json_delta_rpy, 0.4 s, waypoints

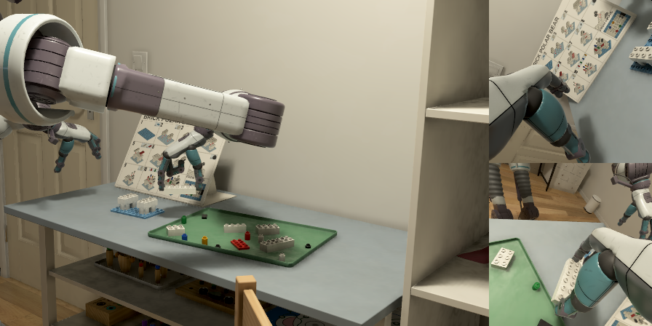R 637 -247 112, 0 -1 -100, -43 90 -1, 60, tips 21 2 154, 21 112 155, 9 55 79. L 679 148 142, 40 27 -88, -84 48 -24, 119, tips 22 14 152, 30 -130 154, 6 -130 154. Camera -1048 -1081 567, 92 34 -20, 35 -94 3

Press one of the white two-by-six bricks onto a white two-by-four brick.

{"right": {"position": {"x": 26.9, "y": 109.7, "z": -5.0}, "rotation": {"roll": 0.6, "pitch": -0.4, "yaw": -20.8}, "grip": 0.38, "thumb": {"thumb_x": 1.2, "thumb_y": 28.7, "thumb_z": -0.4}, "index": {"index_x": 2.6, "index_y": -27.7, "index_z": -0.3}, "middle": {"middle_x": 0.0, "middle_y": 1.0, "middle_z": -0.5}}, "left": {"position": {"x": 0.2, "y": -0.1, "z": 0.0}}}
